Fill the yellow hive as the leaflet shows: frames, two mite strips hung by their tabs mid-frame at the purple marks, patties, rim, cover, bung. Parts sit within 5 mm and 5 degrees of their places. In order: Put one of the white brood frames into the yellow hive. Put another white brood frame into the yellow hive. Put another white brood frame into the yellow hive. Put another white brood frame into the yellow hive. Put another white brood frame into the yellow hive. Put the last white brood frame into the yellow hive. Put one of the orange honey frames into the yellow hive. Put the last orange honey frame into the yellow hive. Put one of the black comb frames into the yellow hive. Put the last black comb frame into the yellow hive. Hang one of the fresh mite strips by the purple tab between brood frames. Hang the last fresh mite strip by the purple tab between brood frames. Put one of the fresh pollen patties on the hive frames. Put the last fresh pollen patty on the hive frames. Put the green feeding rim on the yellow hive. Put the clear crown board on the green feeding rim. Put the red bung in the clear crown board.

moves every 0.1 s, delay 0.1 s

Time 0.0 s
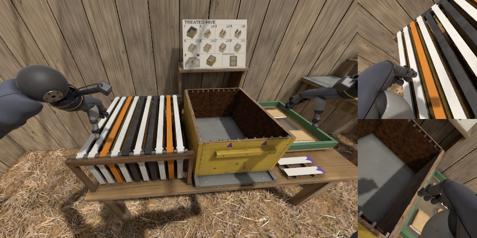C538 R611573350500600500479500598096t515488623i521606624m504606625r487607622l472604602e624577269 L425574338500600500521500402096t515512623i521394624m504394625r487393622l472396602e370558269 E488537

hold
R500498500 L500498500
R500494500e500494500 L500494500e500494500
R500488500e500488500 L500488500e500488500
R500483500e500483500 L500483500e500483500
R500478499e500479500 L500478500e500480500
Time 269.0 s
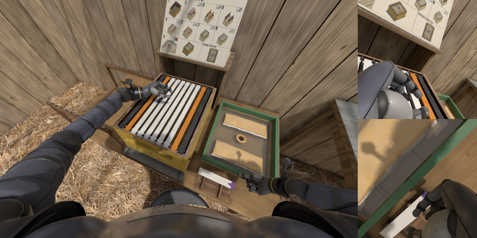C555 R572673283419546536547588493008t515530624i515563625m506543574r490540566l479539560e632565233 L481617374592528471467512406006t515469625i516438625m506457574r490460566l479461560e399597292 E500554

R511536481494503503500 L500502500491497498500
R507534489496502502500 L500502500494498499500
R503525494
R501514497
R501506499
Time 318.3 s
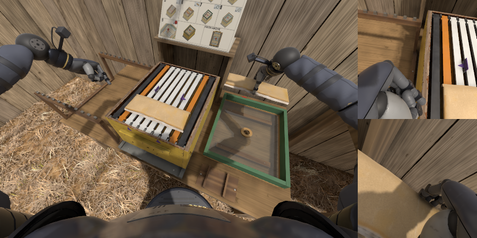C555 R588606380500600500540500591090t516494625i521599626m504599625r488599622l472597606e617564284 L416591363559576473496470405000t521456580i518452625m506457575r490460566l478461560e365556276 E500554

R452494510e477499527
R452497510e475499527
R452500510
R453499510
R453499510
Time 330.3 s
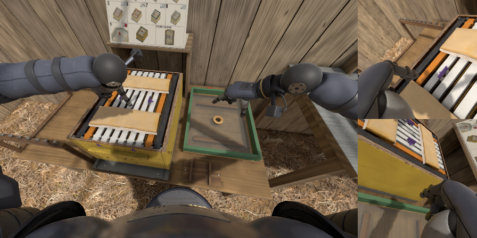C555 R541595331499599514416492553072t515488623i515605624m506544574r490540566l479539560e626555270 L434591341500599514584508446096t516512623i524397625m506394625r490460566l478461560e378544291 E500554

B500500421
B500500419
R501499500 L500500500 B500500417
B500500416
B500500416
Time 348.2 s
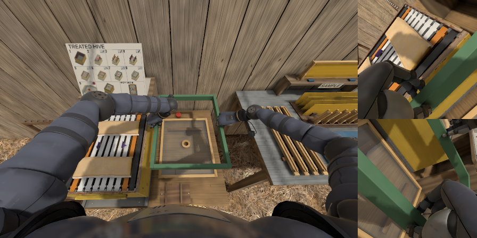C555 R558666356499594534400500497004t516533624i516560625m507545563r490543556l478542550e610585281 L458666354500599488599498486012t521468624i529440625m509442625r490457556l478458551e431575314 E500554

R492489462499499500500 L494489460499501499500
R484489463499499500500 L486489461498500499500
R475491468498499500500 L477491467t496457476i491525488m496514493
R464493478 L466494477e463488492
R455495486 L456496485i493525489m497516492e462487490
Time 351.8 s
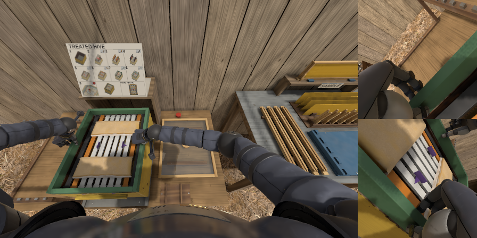C555 R441672331498594533400499496004t516534624i516561625m507545563r490543556l478542550e540605297 L342671328500599487599498487012t517468624i524439625m504442625r490457556l478458551e366565274 E500554

hold
hold
R500500500t503532485i506468484 L501500500t499468486i496519492m501515492
Rt501512496i502488496 Lt497488496i498507498m501505498
Rt500499500i500501500 Lt500501500i500499500m499499500
Rt500498500i499502500 Lt499502500i501498500m498498500
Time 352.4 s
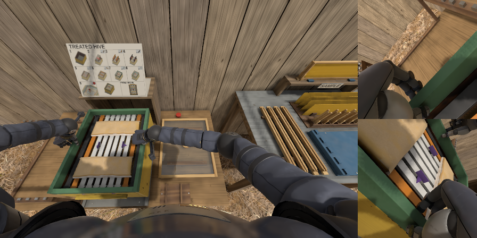C555 R441673332498594533400499496005t516533624i516561625m507545563r490543556l478542550e540606297 L342672328500599487599498487013t517468624i523439625m506441625r490457556l478458551e366566275 E500554

Rt500498500i500503500 Lt499503500i501497500m499497500
Rt500497500i500504500 Lt499503500i500497500m500497500
Rt500490500i500509500m500498503r500498504l500499503 Lt499509500i500490500m501490500r500500503l501502503
Rt500492500i500506500m500499506r500499504 Lt499507500i500492500r500501503l500501503
Rm499501507r500498507l501498506 Lt499504500i500496500m501494500r500502507l500501504
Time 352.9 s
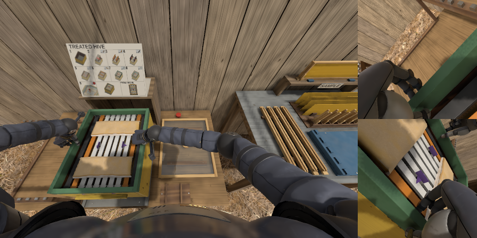C555 R441672331497594533400499496014t515526624i516567625m507544564r490542557l478541551e540606297 L343672329500599487599498486025t516474624i524432626m504435625r490458556l478459552e366566275 E500554

Rt500499500i500501500m499500506r500500504l501499503 Li499501500m501498500r500501503
R501499500m500499505r500500503l501498503 L500499500r500500502
R501493500t500501500m500500502r500500502l501499503 L500493500r500500502l500500502
R500485500m500500502r500500502l500500502 L500485500
R501474500r500500502l500500501 L501473499r500500502
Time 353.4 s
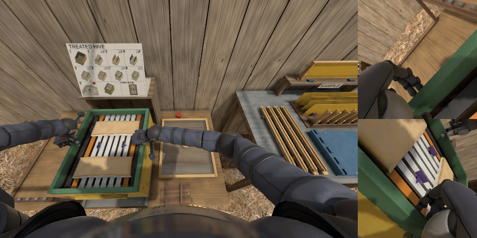C555 R441671331498594533400499496020t515522624i516571625m506543573r490541564l479538558e540605297 L342671328500599487599498486034t515478624i523429626m506429625r490459562l478460556e366565274 E500554

R504466500501500500500t500498500i500502500l500500501 L504465499t500502500i500498500m500498500r500500502l501500501
R513469501502500500500r500499501 L514469501501500500500r500500502
R524479503503500501500 L526478504
R536492504505500501500 L540488506501501499500l500501501e502494506
R544500506506501501500 L550496507501502498500
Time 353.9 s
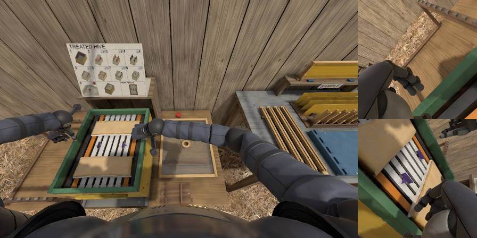C555 R446657332497593536400498496023t515521624i516573625m506543574r490540566l479539559e549602301 L348657329500599488599498486038t515480624i523427626m506427625r490459565l478460558e363559269 E500554

R548504506506501501500 L554500507501502499500
R549504505506500501500 L554501507502502499500
R548503505507500501500e546497490 L554500507502502498500l501500501e512503521
R547504505507501501500 L553500506501502498500e514502524
R547504506506501501500 L553500507501502498500
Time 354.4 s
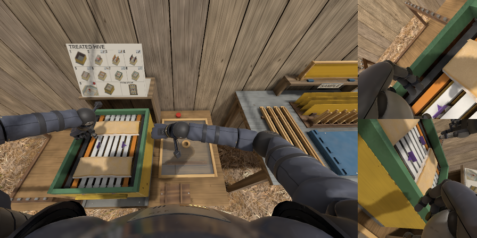C555 R471658336495588547400497496023t515520624i516573625m506543574r490540566l479539559e573603296 L376656333502600492598496482038t515480624i523427626m506427625r490459566l478461559e366560277 E500554

R549504506506501501500 L554500508502502498500
R549504506507501501500 L555500507502502499500r500501500
R548504505507500501500 L554500507502502499500e524508527
R548504505507500501500 L554501507501502498500e526507527
R548504505506501501500 L554500508501502498500e528508526
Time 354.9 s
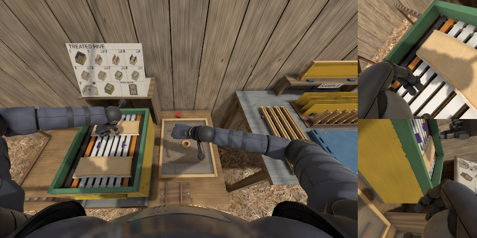C555 R497660339494582558400495497023t515520624i516573625m506543574r490540566l479539559e595599286 L405656337504600495597495478038t515480624i523427626m506427625r490460566l479461560e377563290 E500554

R548504506506501501500 L554500507502502499500e530508525
R547504506507500501500 L553500507502502499500e532508524
R548505506507500501500 L553500507502502498500e534510522
R548504506507501501500 L554500507502502498500e535509520
R549505507507501501500 L554502508502502498500e538509519
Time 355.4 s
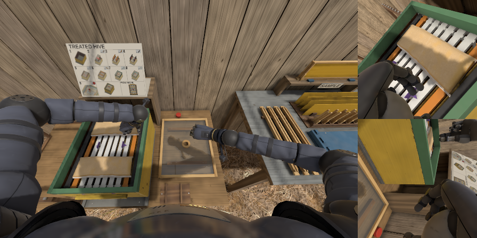C555 R523662342493574567400493497023t515520624i516573625m506543574r490540566l479539559e611592274 L434656341506600497596493475038t515480624i523427626m506427625r490460566l479461560e393568304 E500554

R548507507506501501500 L552504509e541511517
R546513512506501501500 L546513512501502499500e541515513
R542521516505500501500 L537524517502502499500e539518508
R533529521503500500500 L522536521e534522502
R523533524502500500500 L508544523e529526497
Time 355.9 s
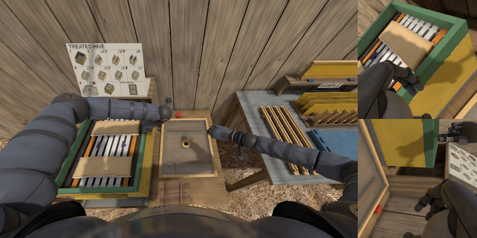C555 R547667349492566575400491497023t515520624i516573625m506543574r490540566l479539559e617589267 L460661348508600500595492471038t515480624i523427626m506427625r490460566l479461560e415575312 E500554

R515533523 L499545522500501499500e525525495
R510529519 L495540520e522522494
R507521513 L494528515
R505513508 L496518508501500500500
L498508504
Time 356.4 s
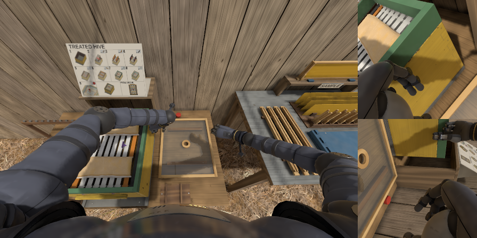C555 R556683359492564576400491497023t515520624i516573625m506543574r490540566l479539559e608596274 L461683358509600500595491470038t515480624i523427626m506427625r490460566l479461560e429587309 E500554

R500501501
hold
hold
hold
hold
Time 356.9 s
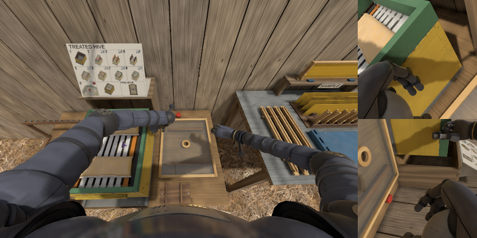C555 R557684360492564576400491497023t515520624i516573625m506543574r490540566l479539559e606597276 L461685359509600500595491471038t515480624i523427626m506427625r490460566l479461560e430589309 E500554

Le501496503
Le505490506
Le509485508
Le511483508
Le511484507
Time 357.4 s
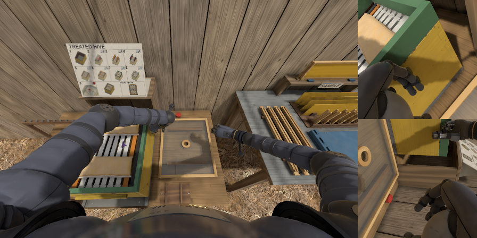C555 R557684360492564576400491497023t515520624i516573625m506543574r490540566l479539559e606597275 L461685359509600501595491470038t515480624i523427626m506427625r490460566l479461560e432585311 E500554

Le513485507
Le514485506
hold
hold
hold
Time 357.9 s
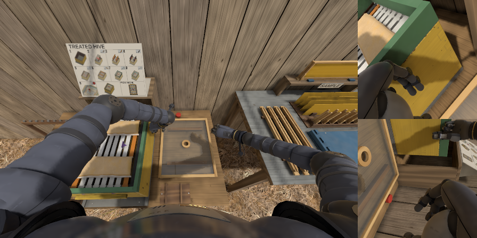C555 R557684360492564576400491497023t515520624i516573625m506543574r490540566l479539559e606597275 L461685359509600501595491470038t515480624i523427626m506427625r490460566l479461560e438578314 E500554

hold
R499502500 L499502500
R500507500e500508499 L500507500e502506500
R500514499e501514499 L500514499e502512501
R500519500e501519500 L500519500e501518501
R500523501e499522500 L500523501e501523499
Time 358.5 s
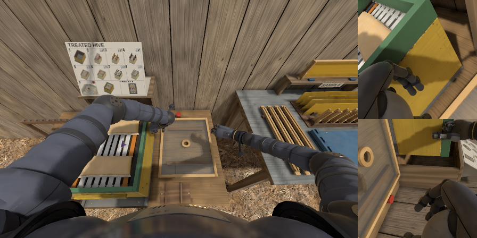C555 R557685360492564576400491497023t515520624i516573625m506543574r490540566l479539559e606597276 L461685359509600500595491471038t515480624i523427626m506427625r490460566l479461560e439578314 E500554

R500526500e497525500 L500526500e502526498
R500525499e497524500 L500525500e501525498
R499520500e500520500 L500520500e500521500
R500519500e501520500 L500519499e499520501
R500520500e501520500 L500520500e500520500
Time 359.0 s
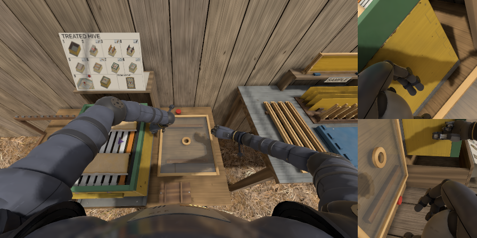C555 R557686360492564576400491497023t515520624i516573625m506543574r490540566l479539559e605598276 L461686359509600500595491470038t515480624i523427626m506427625r490460566l479461560e439579314 E500554

R500521500e500521500 L500522500e500522500
R500521500e500521500 L500522500e500522500
R500521500e500521500 L500521500e500521500
R500521500e500521500 L500520500e500520500
R500521500e499521500 L500521500e500521500
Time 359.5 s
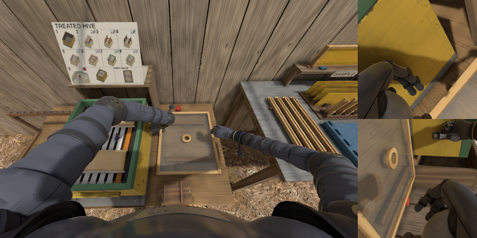C555 R557686360492564576400491497023t515520624i516573625m506543574r490540566l479539559e605598276 L461686359509600500595491471038t515480624i523427626m506427625r490460566l479461560e439579314 E500554

R500520500e500520500 L500520500e500520500
R500519500e501520500 L500519499e499519500
R500519500e501520500 L500519500e499519501
R500520500e501521500 L499520500e500520500
R500518500e502519499 L500518500e499518501
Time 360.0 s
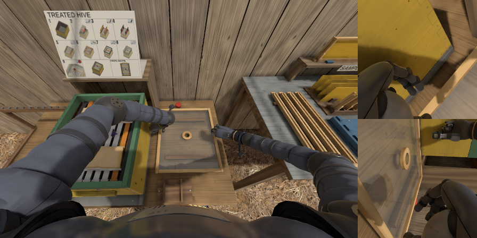C555 R557686360492564576400491497023t515520624i516573625m506543574r490540566l479539559e605598276 L461686359509600500595491471038t515480624i523427626m506427625r490460566l479461560e439579314 E500554

R500513500e504515499 L500513500e498514502
R500506500 L500506500
hold
hold
R499501499
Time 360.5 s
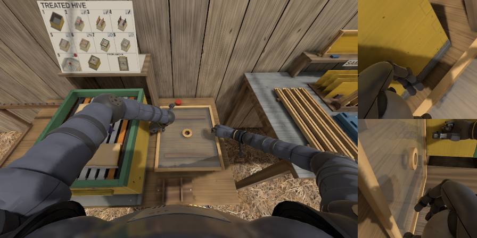C555 R557684360492564576400491497023t515520624i516573625m506543574r490540566l479539559e606597275 L461684359509600500595491471038t515480624i523427626m506427625r490460566l479461560e438577314 E500554

L500501500
hold
R500502500 L499502500
R501506501 L498505500
R502512502 L497511500e497514495
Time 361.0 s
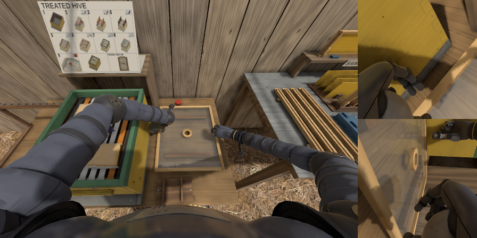C555 R557685360492564576400491497023t515520624i516573625m506543574r490540566l479539559e606597275 L460685359509600500595491471038t515480624i523427626m506427625r490460566l479461560e439578314 E500554

R501517503 L496516500e496521492
R501519502 L496518499e498522491
R501517501 L498517500e501521490
R500514500 L499514500e502518491
R500511500 L500510499e503513493
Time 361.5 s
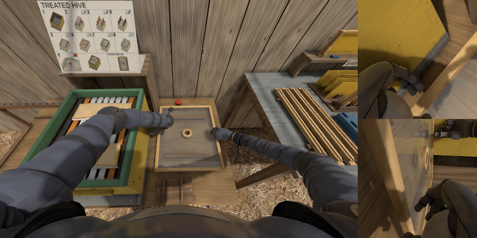C555 R558693361492564576400491497023t515520624i516573625m506543574r490540566l479539559e600603277 L459693359509600500595491471038t515480624i523427626m506427625r490460566l479461560e438587310 E500554

R500507500 L500506499e502508496
L500503500
hold
Rt500501500 Lt500499500i500502500
Rt500505500i500496500 Lt500495500i500506500m500505500
Li500506500
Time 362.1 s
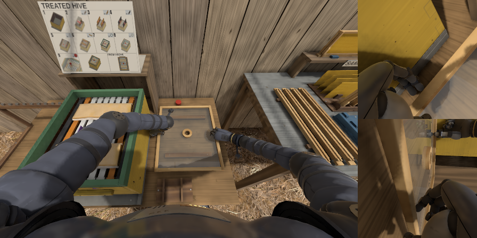C555 R557696361492564576400491497023t515521624i515573625m506543574r490540566l479539559e597605278 L459695360509600500595491471038t515480624i523427626m506427625r490460566l479461560e439591308 E500554

R500501500t500504500i500496500 Lt500495500i500507499m500505500
Rt500504500i500495500 Lt500494500i500504500m500505500
Ri500495500 Li500501499m500505500
Rt499503500i500494500 Lt500493499m500505500
Rt499503500i500493500 Lt500492499m500505500
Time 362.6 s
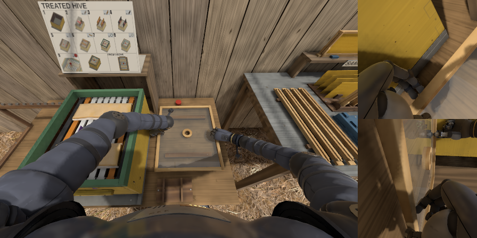C555 R557696361492564576400491497014t516527624i515570626m506543574r490540566l479539559e597605278 L459695360510600500595491471029t515478625i524433626m506435625r490460566l479461560e439591309 E500554

Rt500504500i501493499 Li500501500m500505500
Rt500501500i501492499 Lt500493500i500499500m501500500
Rt500499500i501492499
Lt500493499
Rt500499500i501493500 Lt500491499
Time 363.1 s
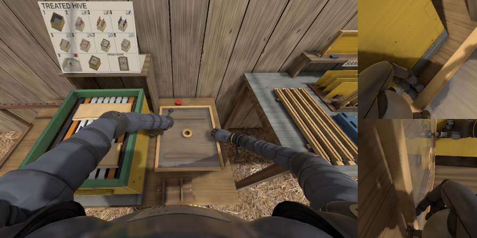C555 R557696361492564576400491497010t515529625i515564626m506543574r490540566l479539559e597605278 L459695360510600501595491470024t515474625i524431625m507438626r490460566l479461560e438591309 E500554

Ri501493500
Ri501491499
Ri501489499 Lt500492499
Rt501511497i503485495
Rt503528490i506470485m500500497r500500498l500501498 Lt500492499
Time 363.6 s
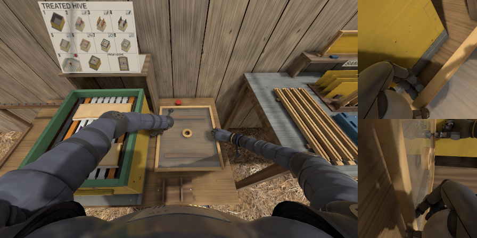C555 R557696362492564576400491497009t515528625i515560627m506543574r490540566l479539559e597605278 L459695360510599501595491470021t515470625i524431625m507437626r490460566l479461560e439591309 E500554

Rt505541480i509458473r500500497l501500497 Lt500492499
Rt505543477i510456470m500500497r500500497l501501497 Lt500491499
Ri510456471m500500497r500500497l501501497 Lt501491499
Rt505542478m500500497r500500497 Lt501493498m499502499
Rt505540479m500500497r500500497l500500498 Lt503476491i499509498m499511496r500499499l500500498
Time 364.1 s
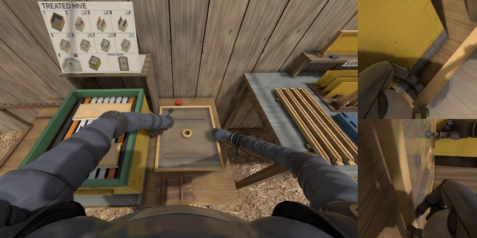C555 R557695362492564577400490497004t515532623i516559626m506544570r490540562l479540556e596605279 L459695360510599501595491470019t514468626i524431625m507437626r490460566l479461560e438591309 E500554

Rt506540479m500500497r500500497l500500498 Lt505461481i498518495m499518491r500500497
Lt507454473i497522492m499522488l501500497
Rm500500497r500501498l500501498 Lr500500497
R500502500 L497503500t506456474r500500497l501500498
Li498522492m504520490r500500497l500500498
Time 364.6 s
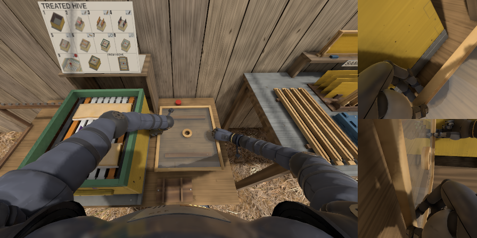C555 R557695362491564577401490497004t515532624i516559626m506544566r490540558l479540552e596605279 L459695360510599501595491470013t515464625i523433625m501440624r490460563l479461557e438591309 E500554

Rm500501498r499501499l500501499 Lt505456474r500500497l500500498
hold
R500501500 L497502500t504456474r500499497l500499498
R500497500r500501499e500495500 L497498500e501497499
R500491500e499489500 L497491500e501490499
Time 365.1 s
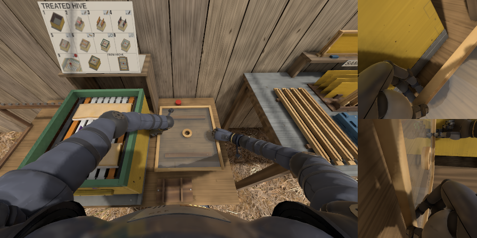C555 R557696361492564576400491497005t515532624i516559626m506545563r490542557l478542551e597605278 L459695359510600500595491470013t516464625i523433625m502440624r490460558l479460553e438591309 E500554

R500482501i510454470r500501499e499482501 L498483500t503456474m503520489r499499499l500499498e501483499
R501475501e501477500 L499475500e499478501
R502471500e505475499 L499471500e497474502
R502470500e507474498 L499468501t502456474r500498499e494471504
R501473501e504476499 L499472501e495473503
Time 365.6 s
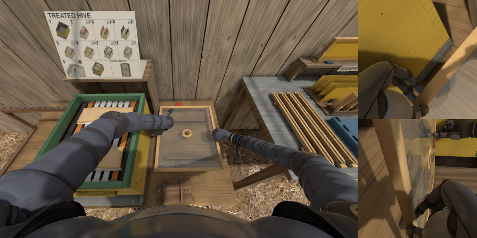C555 R557695361492564576400491497005t516532624i516559626m506545563r490543556l478542551e597606278 L459695359509600500595491471013t516464625i523433625m503440625r490459557l478459551e438592308 E500554

R501476501e502478500 L498476500e498477501
R501477500e501478500 L498478499e498478501
R501478500e500479500 L499478499t501456474e499478500
R501478500e500479500 L499477500e499478500
R501477500e501478499 L498476500e498477501
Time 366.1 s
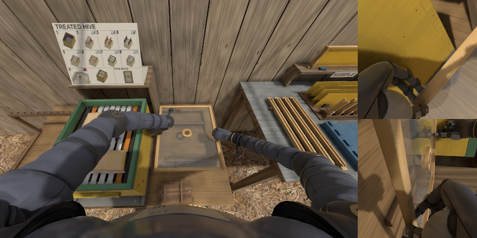C555 R557695361492564576400491497005t516532624i516559626m506545563r490543556l478542551e598605278 L459694359509600500595491471013t516464625i523433625m503440625r490457556l478459551e438591309 E500554

R501476500e502477499 L498476500t500457474m502521489e497477501
R501478499e501479500 L499478499e498478500
R501478500e501479500 L499478499e499479500
R501478500e501479499 L499477499e498478501
R501478500e501479499 L499477500t499457475e498478501
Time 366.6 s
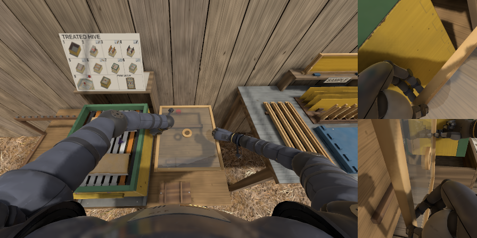C555 R557695361492564576400491497005t516532624i516559626m506545563r490543556l478542551e598605278 L459694359509600500595491471013t516464625i523433625m503439625r490457556l478459551e438591308 E500554

R501477499e502479499 L498477500e498478501
R501477500e501478500 L498478499e498478501
R501478500e501478500 L499478499e498478501
R501478500e501479500 L499478499t498457474e498479501
R501479499e500480499 L499479500e499479500
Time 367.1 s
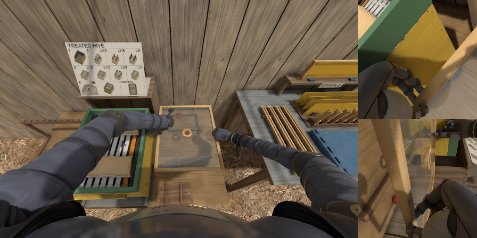C555 R557695361492564576400491497005t516532624i516559626m506545563r490543556l478542551e598605278 L459694359509600500595491471013t516464625i523433625m503439625r490457556l478459551e438591309 E500554

R501483500e496482500 L499482500e502482498
R501489500e495488501 L499488499e502487498
R501494500e499494500 L499494499
Re502498499 Lt497457475
hold
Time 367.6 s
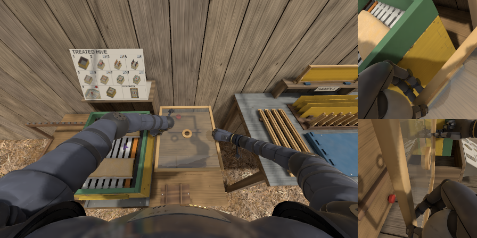C555 R557697361492564576400491497005t516532624i516559626m506545563r490543556l478542551e596605278 L459696359509600500595491471013t515465625i523433625m503439625r490457556l478459551e439591308 E500554

hold
Rt504539479
R501497499 L499496499
R501495498 L498494498
R501491496 L498491496t496457475
R501485492 L498486491e481493504
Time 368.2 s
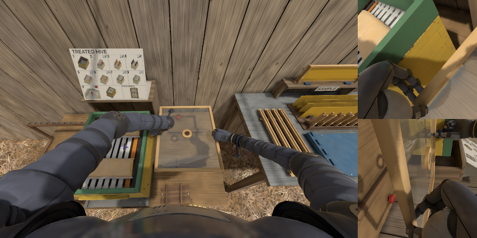C555 R557696360492564576400491497004t516533623i516559627m506545563r490543556l478542551e597605277 L459695359509600500595491471013t515465625i522433625m503439625r490457556l478459551e438591308 E500554

R501479487 L498479486e472492503
R501471482 L498472481e465490502
R500465477 L497465477e462489501
R500460473 L497459473
R500456471 L497456470
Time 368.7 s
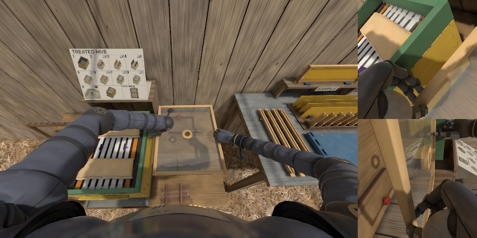C555 R557685353492565576400491497004t516533623i516560627m506545563r490543556l478542551e609597270 L459685351509600500595492471013t515465625i522433625m503439625r490457556l478459551e425587309 E500554

R496457472 L493458471
R491461475 L487463473
R481469480500500499500 L478470478e468480496
R472477484 L469478483e465481492
R462486490 L458487488499500500500e462484487
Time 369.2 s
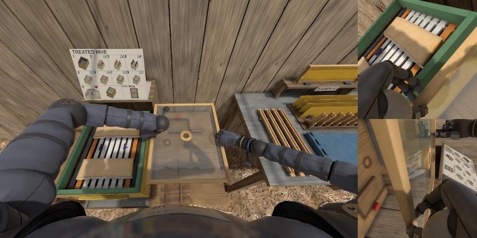C555 R552665340492565576400491497004t516533623i516560627m506545563r490543556l478542551e621587258 L454665338509600501595491471013t515465625i522433625m503440625r490457556l478459551e408576309 E500554

R454492494 L450493492e459485482
R450495495t504538480i510453469 L446496495e459485479
R448496496 L445497496e460486476
R448497496 L444497496e462486474
R447497497 L444498495e464485472
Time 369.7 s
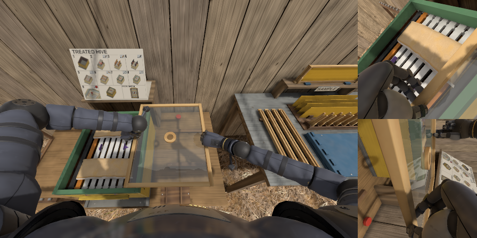C555 R528662336492565576400491497004t516533623i516560627m506545563r490543556l478542551e613600256 L430662334510600500596491472013t514465625i522434625m503440625r490457556l478459551e388569299 E500554

R448498497 L444498495e467487470
R448498497 L444498496500501500500e470489469
R447497496 L444498496e473490469
R447497496 L444498495e476491469
R448497496 L444497496e478490469
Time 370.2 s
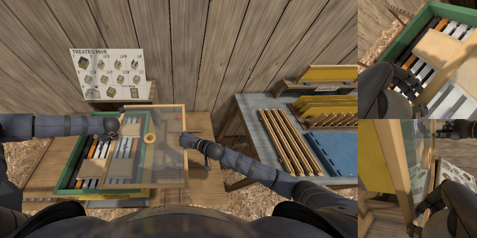C555 R499662334492565576400492497004t516534623i516561627m506545563r490543556l478542551e594617258 L401662332510600500595491472013t514465625i522434625m503440625r490457556l478459551e372563284 E500554

R448497497 L444497496e482491472
R447497497t503536481 L445498496e483494470
R447497497 L445498496e485500469
R447497496 L444498495e488498474
R448497496 L445498495
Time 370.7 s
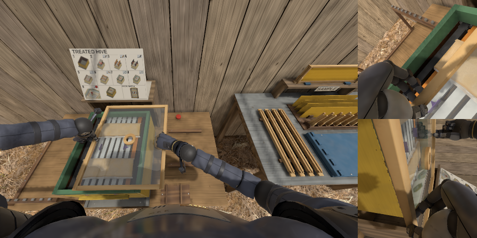C555 R471662332492565576400492497004t516534623i516561627m506545563r490543556l478542551e569627260 L373663331510600500595491472013t514465625i522434625m503440625r490457556l478459551e363560269 E500554

R452500496 L449499496
R458503497 L455502497
R466505498 L463505498
R474505499e476496505 L471506498
R484504499e486496508 L481504498
